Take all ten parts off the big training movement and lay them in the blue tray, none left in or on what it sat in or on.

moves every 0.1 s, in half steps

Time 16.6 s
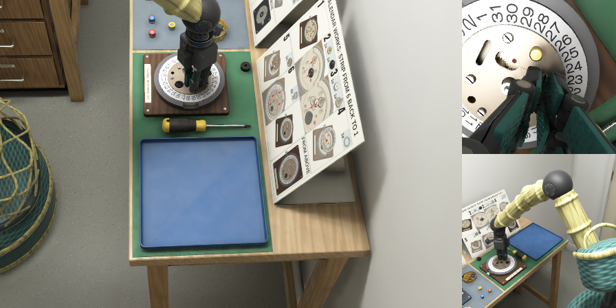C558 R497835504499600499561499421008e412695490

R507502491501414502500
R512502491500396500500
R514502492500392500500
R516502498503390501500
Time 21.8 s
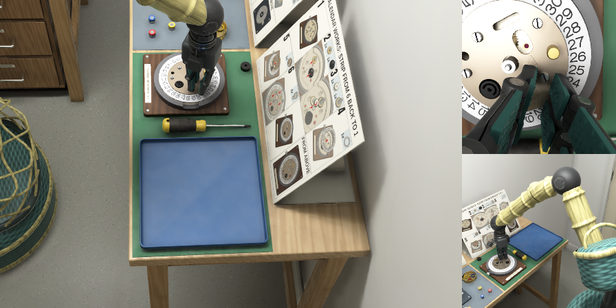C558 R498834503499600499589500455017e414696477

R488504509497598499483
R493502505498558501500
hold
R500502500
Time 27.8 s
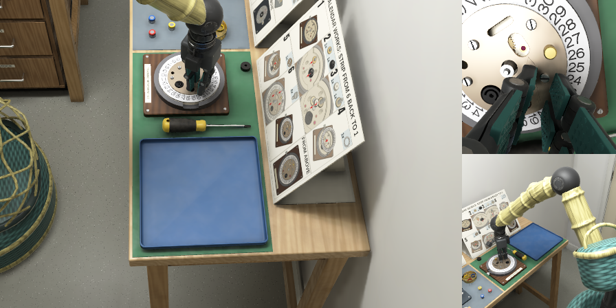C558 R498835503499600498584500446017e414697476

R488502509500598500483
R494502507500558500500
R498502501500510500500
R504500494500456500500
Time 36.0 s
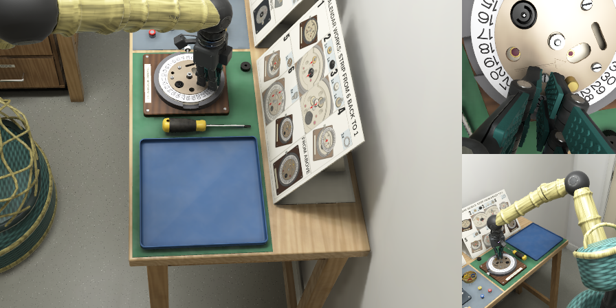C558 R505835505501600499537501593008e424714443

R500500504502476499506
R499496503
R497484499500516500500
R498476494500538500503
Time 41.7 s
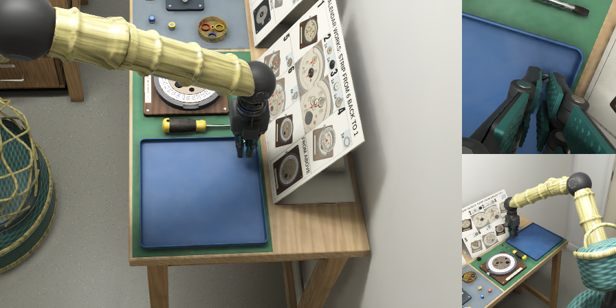C558 R526834459500600498600500506008e424717437

hold
hold
R499498503
hold
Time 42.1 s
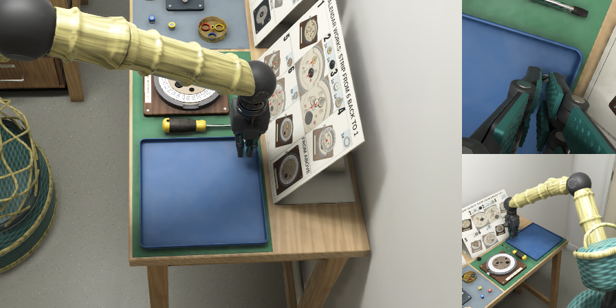C558 R526834459500600498600500506008e424717438

hold
hold
R497510503
R497522503
R498526501
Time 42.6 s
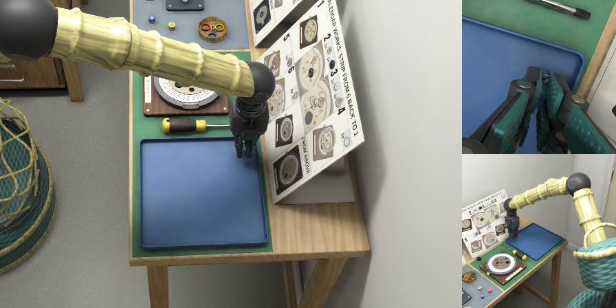C558 R525836459500600498600500506008e425718438

R498522501
R498514501
R498508501
R500506500
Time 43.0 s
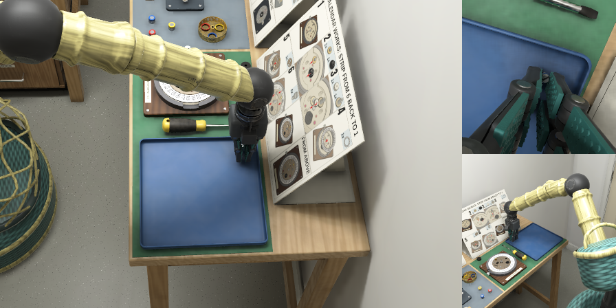C558 R525841459500600498600500506008e426719438

R500504500500502500510
R501500502500500500509
hold
hold
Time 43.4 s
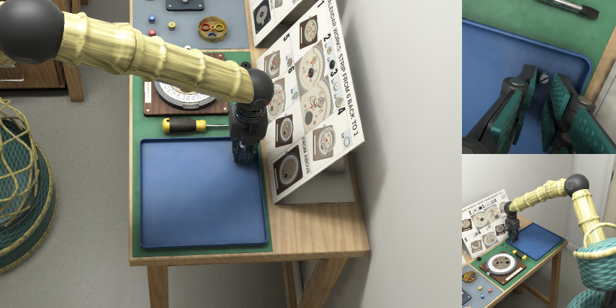C558 R525841459500600498600500506017e427720438

R498498501
hold
hold
hold
R500490500
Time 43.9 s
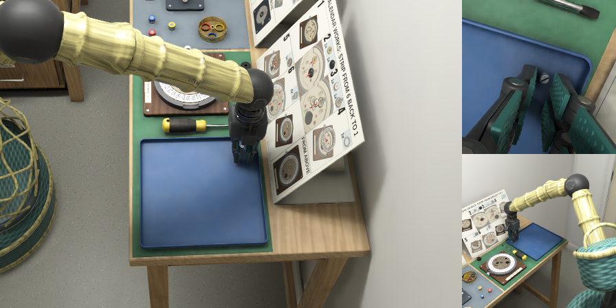C558 R525841459500600498600500506017e427720438

R500482500
R499474503
R498468505500502500500
R493456516500508500500
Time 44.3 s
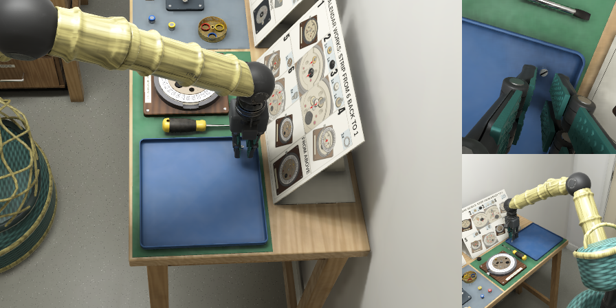C558 R525835460500600498600500505017e425717438

R489446532500514500500
R479442562502518499500
R467452588500520500500
R462464602500522500500
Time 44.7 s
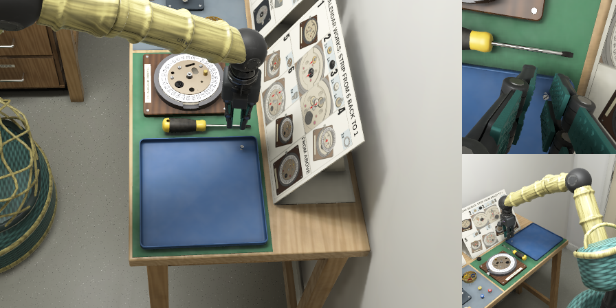C558 R521825472500600499600499493017e420708446

R461476609503524501500
R461484609503526501500
R460492608500526500500
R459498610502524499500
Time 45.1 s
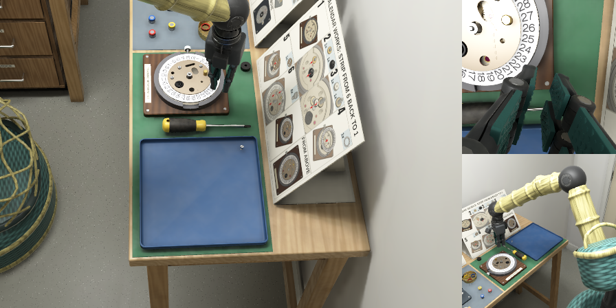C558 R512821496501600500596499473017e416700463

R461504609503524501500e492480567
R463512600503524501500e495488566
R469522587502522499500
R477526562502518499500
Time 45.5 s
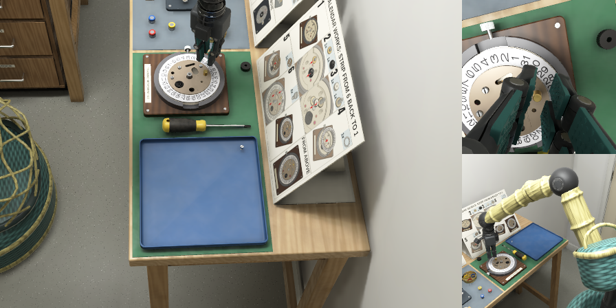C558 R504824518501600501590499456017e414696479

R485526538503514501500
R493518516502508499500
R499506503
R500498500500500500500
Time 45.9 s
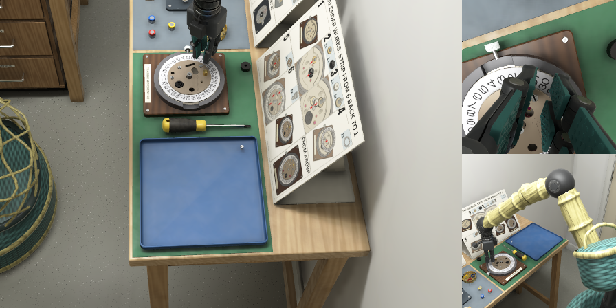C558 R502828523501600501587499450017e414697484

hold
R500502500
R500512500
R500522500
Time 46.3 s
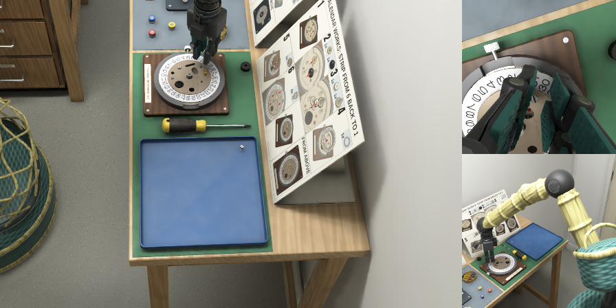C558 R502829523501600501587500450017e415697484

R500528500
R498526501
R498518501
R500512500
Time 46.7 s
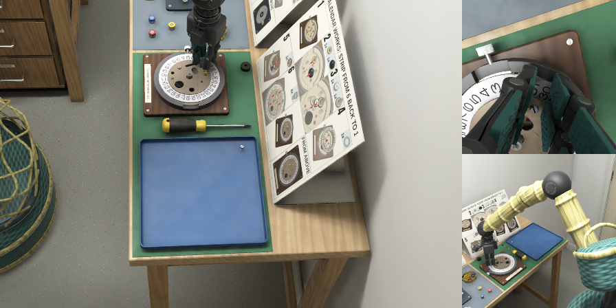C558 R502834523501600501587500450017e418699485

R500508500
R500506500500500500483
hold
R498506501500498500500
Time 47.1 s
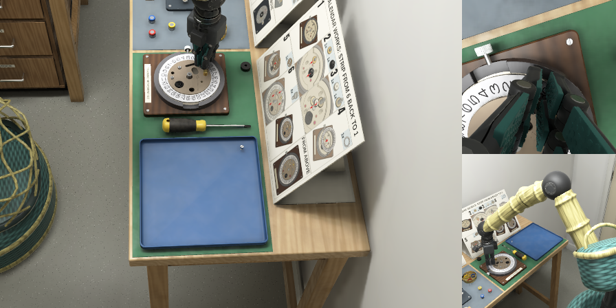C558 R502835523501600501587500450007e418700485

R498504501
hold
hold
R498504501503492501500
R496504501503484501500
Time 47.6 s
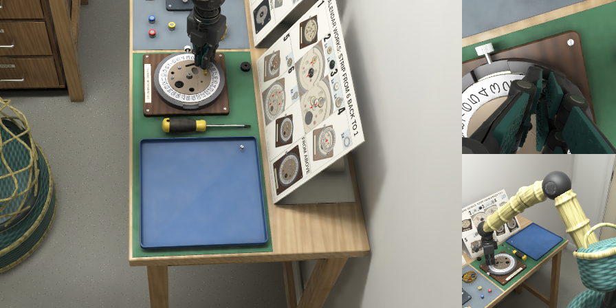C558 R502835523501600501588500453007e418700484

R494504502500472500500
R493504503500460500500
R491504504501448502500
R490504502503436501500
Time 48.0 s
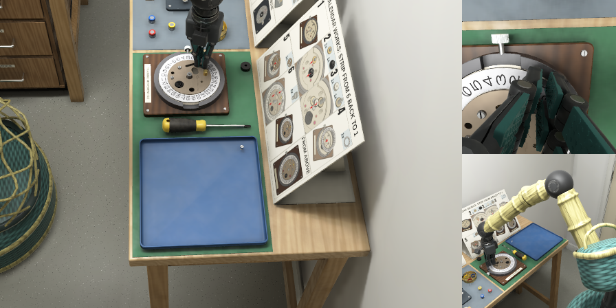C558 R500835523501600500598499481007e419701479

R487504501503418501500
R484504498503402501500
R485504495503396503500
R486504492503394503500
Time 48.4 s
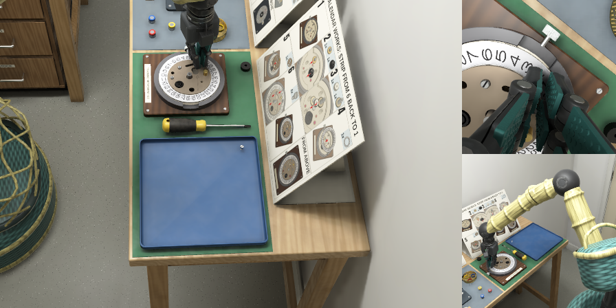C558 R497835523500600500587500549007e422706463

R488504490503394503500
R491504488503394503500
R495504487501394502500
R497504486501398502500
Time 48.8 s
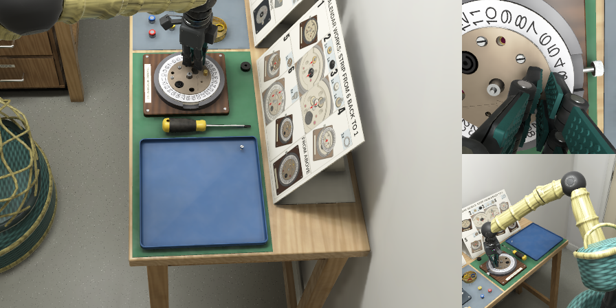C558 R495835520499600500535500594007e426714446

R501504491501424502500
R500504496501456502510
R502504499501480502507
R500504500501492502500
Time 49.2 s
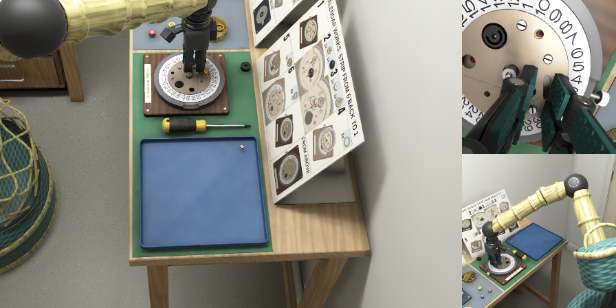C558 R495835519499600499488501599017e427719440

R500502500
hold
R500502500500500500496
hold
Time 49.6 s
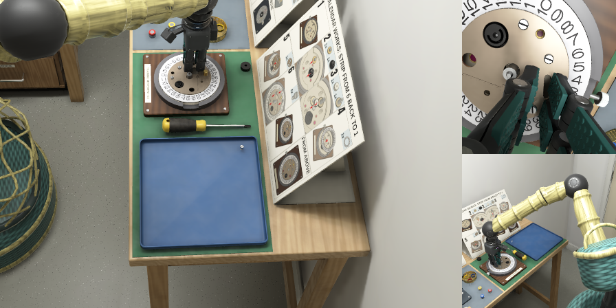C558 R495835519499600499486500599013e427720439

hold
hold
R499486503500518500500
R500474506500538500504
R501478513500568500500
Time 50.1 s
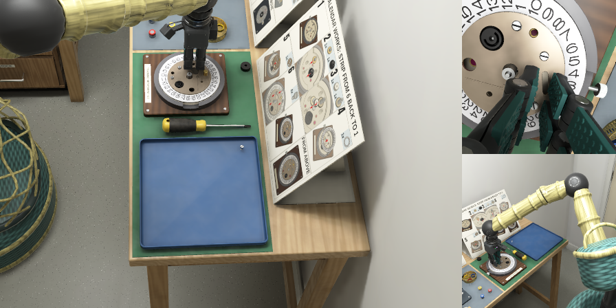C558 R495832519499600500500500600014e426717441

R502490516500594500500e488460552
R506498517498606501500e488460564
R509500513498608501500
R512506510497608499500
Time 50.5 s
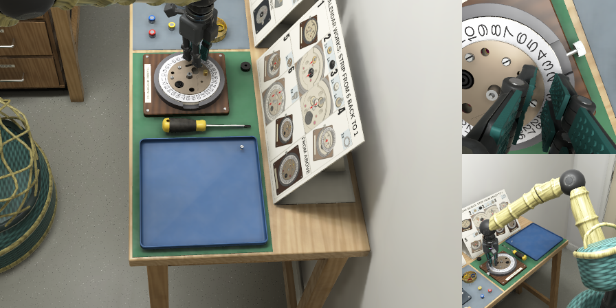C558 R496831522498600501570500571017e423708455

R514512509499608498500
R514516508499608498500
R516514502500608500500
R516510498500608500500
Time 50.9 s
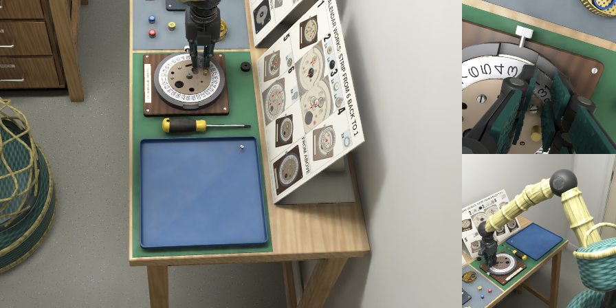C558 R500834523500600502600500496017e420702473

R514506497498600501483
R506506498498558501500
R500506500499510498500
R492504501500456500500
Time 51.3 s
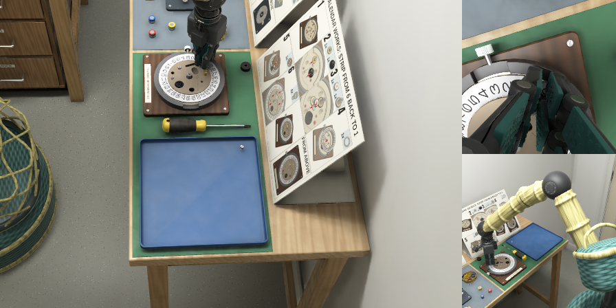C558 R502835523501600501588500452007e418700484

R485504501500414500500
R483504500503396501500
R482504498503392501500
R483504496503392501500
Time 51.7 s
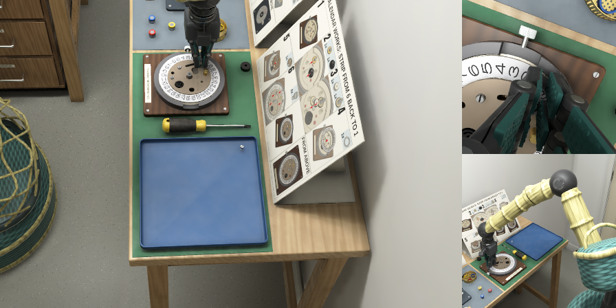C558 R498835524500600501598499522007e421703469

R486504492501390502500
R488504490501390504500
R491504486503390503500
R494504485503390501500
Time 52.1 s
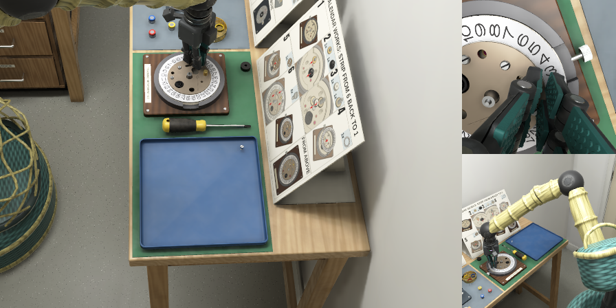C558 R495835521499600500551500586007e425711451

R497504486503394501500
R500504489501416502500
R502504493501442502510
R503502497503466501507
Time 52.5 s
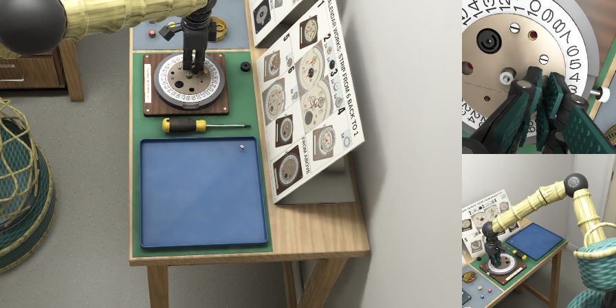C558 R495834519499600499492500600011e427719440

R502500499500490500500
R501486502500514500500
R500474506500534500503
R500478511500566500500e488470530
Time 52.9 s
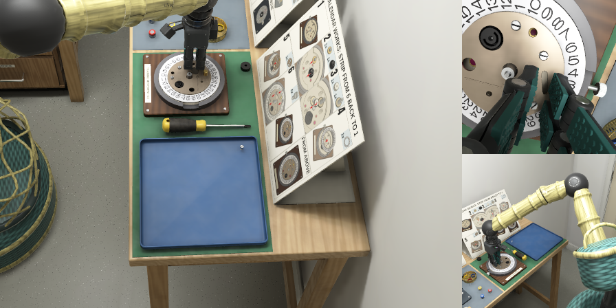C558 R495832519498600500500500600014e426717441

R502492516498594501500e488462552
R506500517498604501500
R510500515497608499500
R511504511499608498500
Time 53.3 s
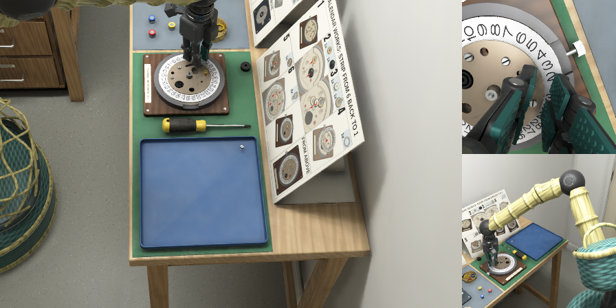C558 R497831522499600501570501571017e423708455

R512512508499608498500
R515516505500608500500
R516514502500606500500
R516510498497606499500
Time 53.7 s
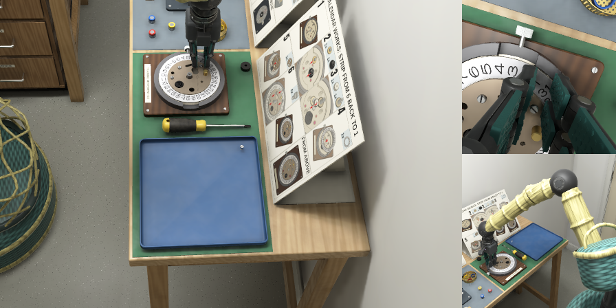C558 R500834523500600502600500496017e420702473

R514506497497600499483
R508504499500560500500
R500504500500510500500
R492504501500456500500
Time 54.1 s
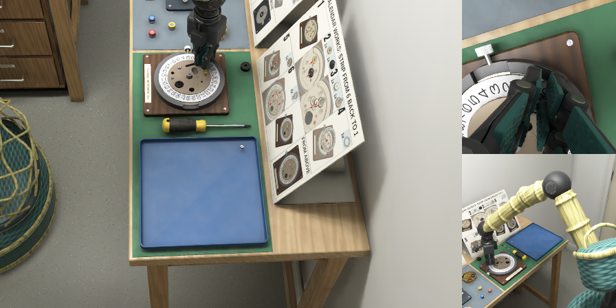C558 R502835523501600501588500452008e418700484

R484504504500414500500
R483504500501396502500
R482504498503392501500
R483502496503390503500
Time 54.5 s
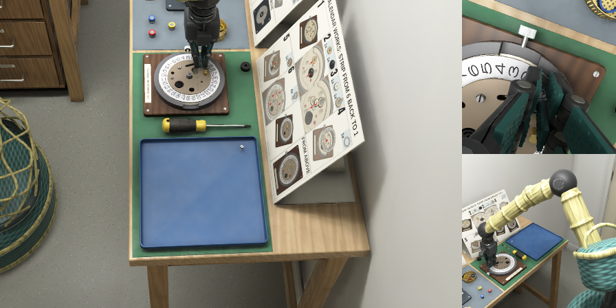C558 R498835524501600500598499521008e421703469

R484502493503390503500
R488502490503390503500
R491504487503390501500
R494504485503390501500
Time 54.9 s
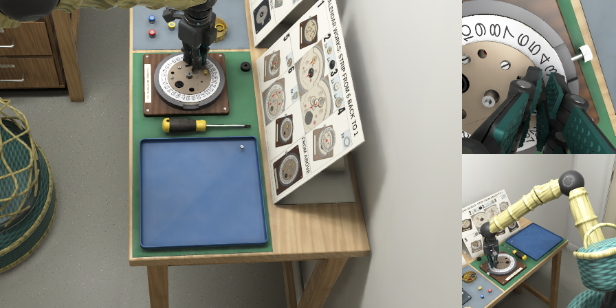C558 R496835522499600500559500580008e425712451

R497504486501394502500
R500504489501416502500
R502502493501442502510
R503502497502468499506
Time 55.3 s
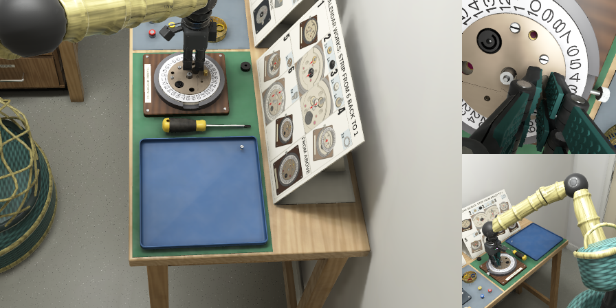C558 R495835519498600499496500600008e427719440

R503498501502490499500
R499486503500512500500
R500474506500534500503e489482511
R501478513500566500500e488470530
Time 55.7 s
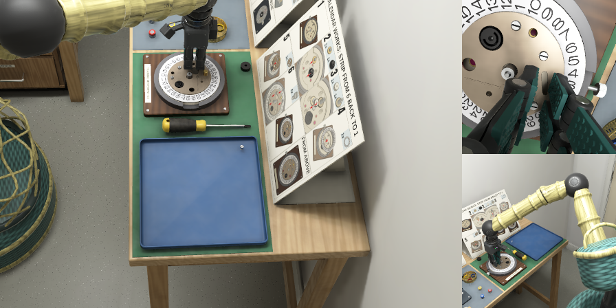C558 R495832519499600500500500600016e426718440

R501492515498594501500e489460554
R506500515498606501500
R510500515500608500500
R511504513499608498500
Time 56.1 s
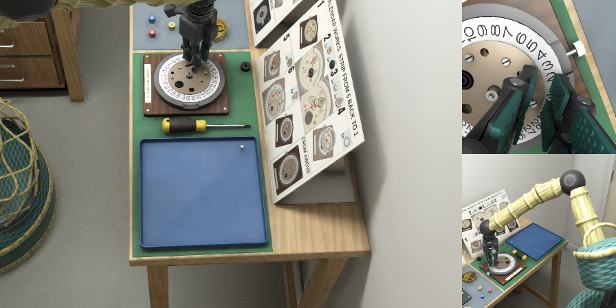C558 R496831522499600501570500571017e423709454

R514512508497608499500
R515516505498608501500
R516514502500606500500
R516510498499606498500
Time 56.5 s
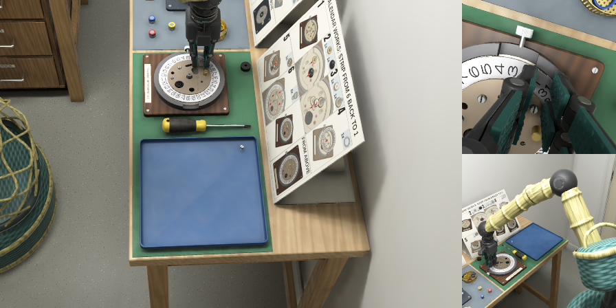C558 R500834523500600502600501496017e421702472

R514504497497600499483
R506504500498560501500
R502504499
hold
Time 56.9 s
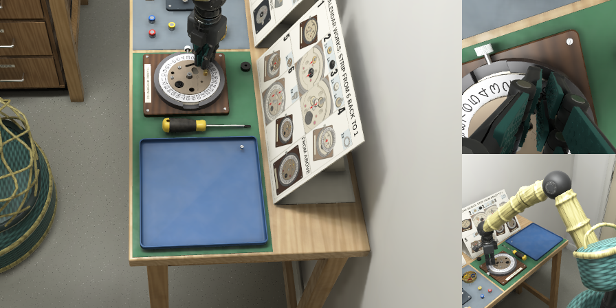C558 R502835523500600501587500450008e419700484

hold
R493502503500454500500
R485502506502408499500
R482502503503394501500
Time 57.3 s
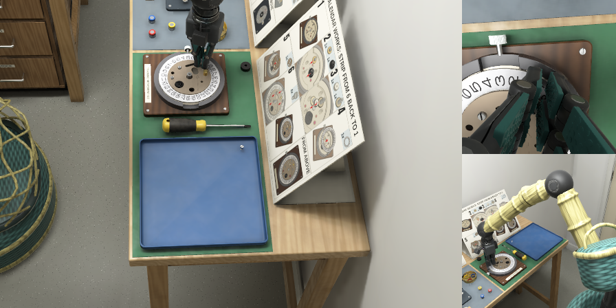C558 R500835523501600500598499482007e420701477

R483502500503392503500
R484502498503392503500
R484502493503392503500
R488502490503390501500
